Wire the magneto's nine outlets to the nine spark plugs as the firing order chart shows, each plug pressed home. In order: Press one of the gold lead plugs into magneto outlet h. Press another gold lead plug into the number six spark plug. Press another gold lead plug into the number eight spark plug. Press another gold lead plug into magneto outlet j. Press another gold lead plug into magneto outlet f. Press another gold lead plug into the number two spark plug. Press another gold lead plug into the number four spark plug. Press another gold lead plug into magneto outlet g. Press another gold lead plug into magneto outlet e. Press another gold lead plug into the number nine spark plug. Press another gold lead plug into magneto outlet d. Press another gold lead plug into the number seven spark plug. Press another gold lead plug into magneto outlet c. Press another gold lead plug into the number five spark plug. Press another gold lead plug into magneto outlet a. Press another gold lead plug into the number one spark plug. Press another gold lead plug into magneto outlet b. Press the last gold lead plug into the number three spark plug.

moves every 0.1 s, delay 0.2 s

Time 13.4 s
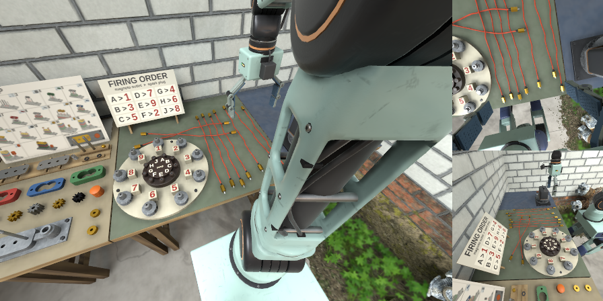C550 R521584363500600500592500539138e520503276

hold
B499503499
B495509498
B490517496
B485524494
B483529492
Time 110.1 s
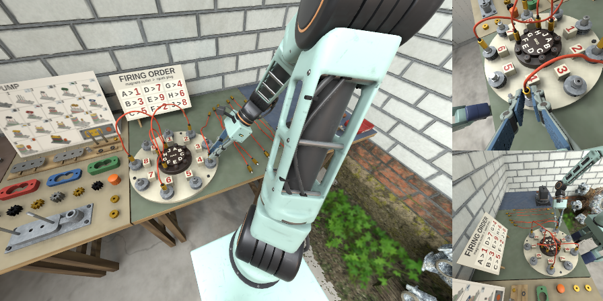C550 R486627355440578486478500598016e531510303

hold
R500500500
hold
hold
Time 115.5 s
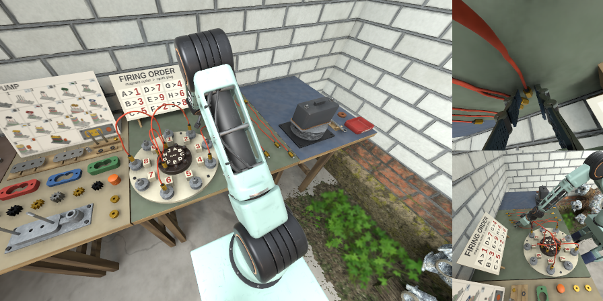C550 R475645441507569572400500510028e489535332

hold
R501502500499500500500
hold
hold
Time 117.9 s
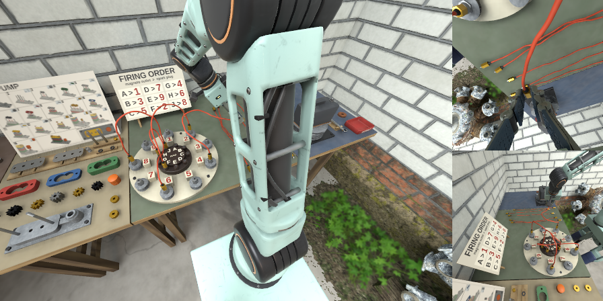C550 R510599373553585508487499599016e508507294

R462467462500530505500
R456472468501530506500
R449476474502530506500
R445479478503530507500
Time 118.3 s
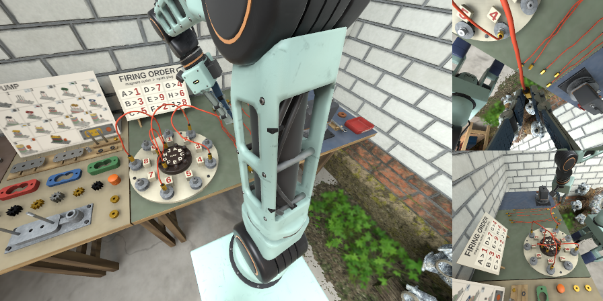C550 R496584356544589486531499595016e508506291

R442483482504529507500
R441485485506529507500
R438487488507529506500
R437490490507528506500
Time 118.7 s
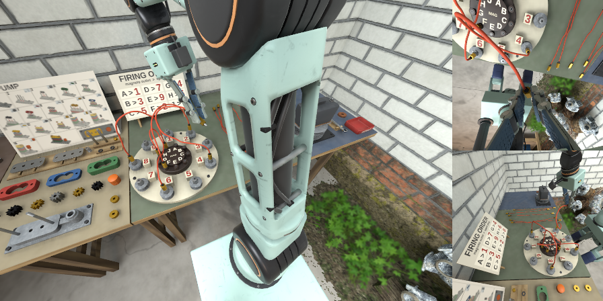C550 R472575346527593476568499573016e504507292

R437492493508527506500
R441493495509526505500
R441496496510527504500
R441499496512528503500
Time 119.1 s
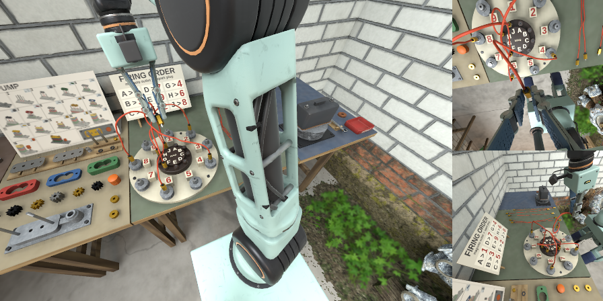C550 R445570342510597479592499540016e498509294

R444504497514529502500
R449510498516529501500
R458518500519530500500
R468527502521529498500
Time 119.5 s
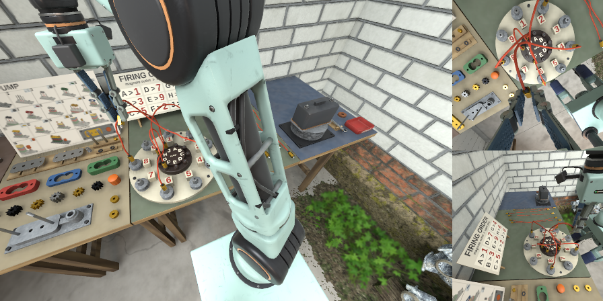C550 R421571340502600495600498498016e488511292

R484537504522527495500
R498545507521523492500
R512549508520519490500
R520548508518515490500
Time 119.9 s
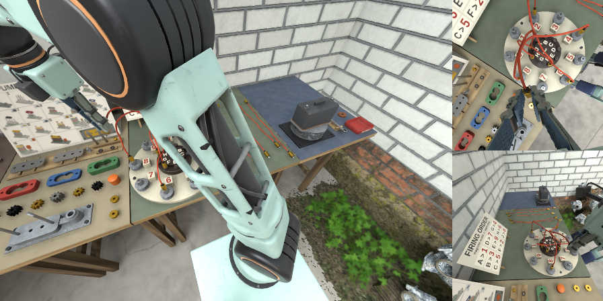C550 R410584341512597523590499457016e479514287

R523546508515513490500
R522543508513512491500
R520540507511510491500
R518535505509508492500
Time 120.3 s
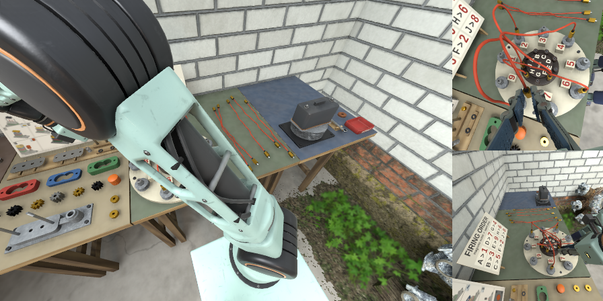C550 R418605345533585541578499437016e470519284

R514529505507507493500
R511524504506505495500
R508519503504503497500
R506514502502502498500
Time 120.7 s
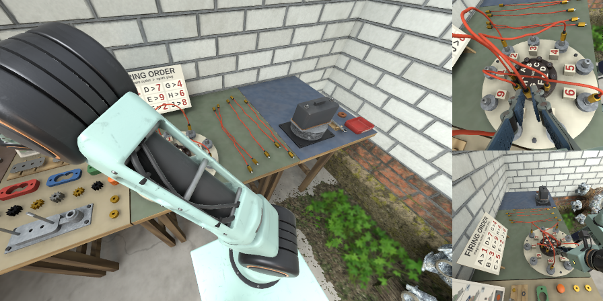C550 R425620347548575546570500428016e461526283

R503507502
hold
hold
R500500499
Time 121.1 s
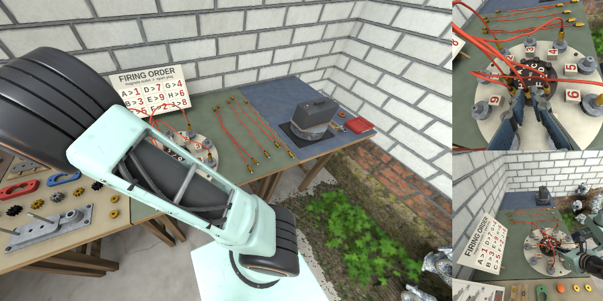C550 R427625348551572547568500426016e459528283

hold
hold
R500504500504500496500
R499507499507500492500
R498507499506500494500
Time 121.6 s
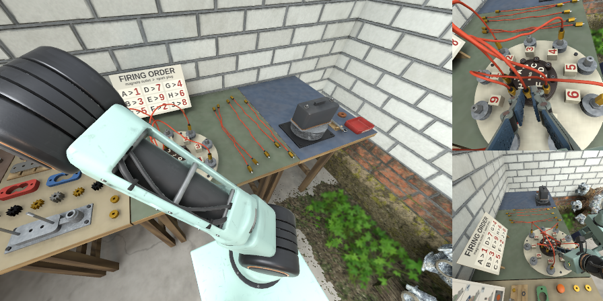C550 R427625348552571547568500426016e457529283

R500504500502500498500
R501503500
R500505500
R500507500
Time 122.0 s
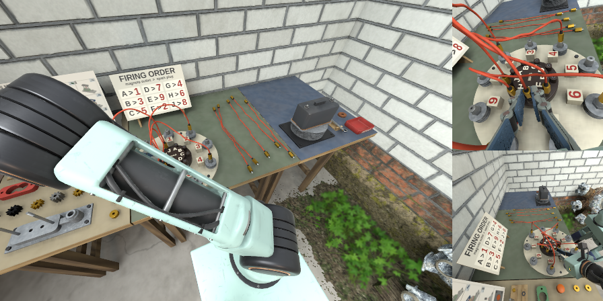C550 R427628348557564552568500426016e453533282

R500509500
R500513500499500501500
R501517500498500502500
R502519499497500503500
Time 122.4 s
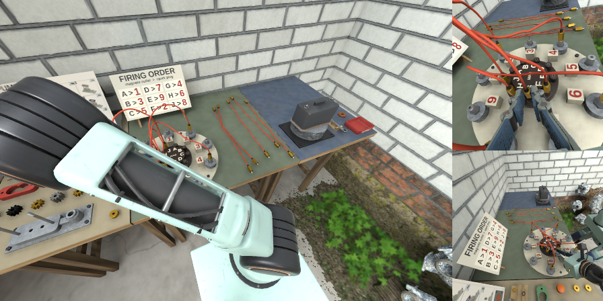C550 R427630348557564552568500426016e452535282

R502521499496500503500
R501522500
hold
R501518499
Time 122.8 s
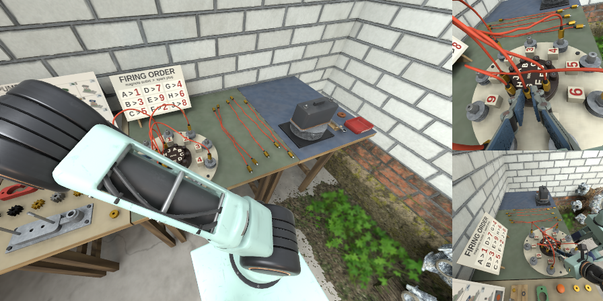C550 R426631348556564553568502426016e451535282

hold
R501516499
R501508499497500500500
R500500500499500499500e502500504
R500498500499500499500
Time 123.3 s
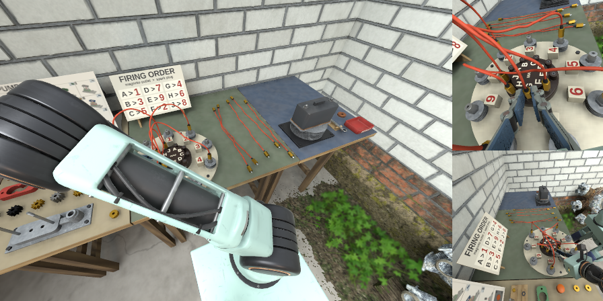C550 R427631348556564552568501426016e451535282

hold
hold
R500500500
hold
hold
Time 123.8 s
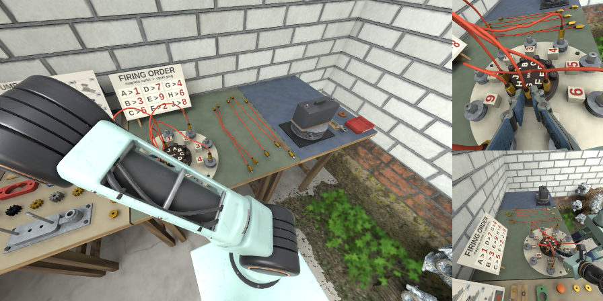C550 R427630348556564552568500426016e453534283

hold
R500500499500500500510
R500500499500500500508
hold
hold
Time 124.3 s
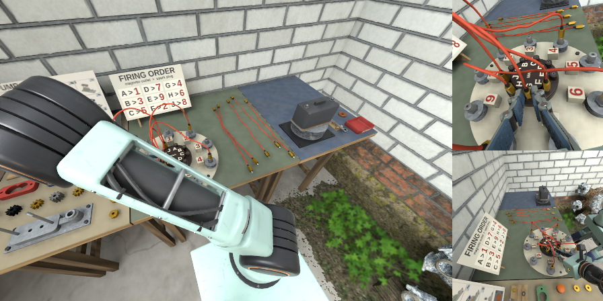C550 R427630348556564552568500426024e452534283

R498497499
R492490495499500501500
R485480491498499503500
R479470490495499505500
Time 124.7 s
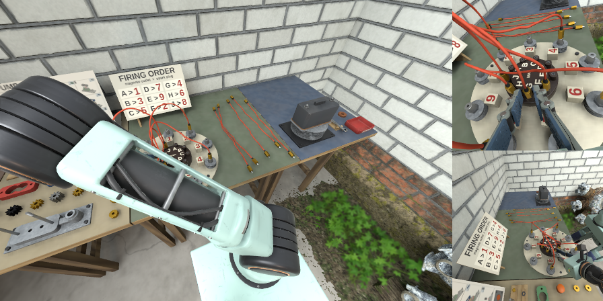C550 R426628347556565551568500426024e453534282

R475462491492498508500
R473455495489498511500
R474450497487497513500
R476450501486496514500
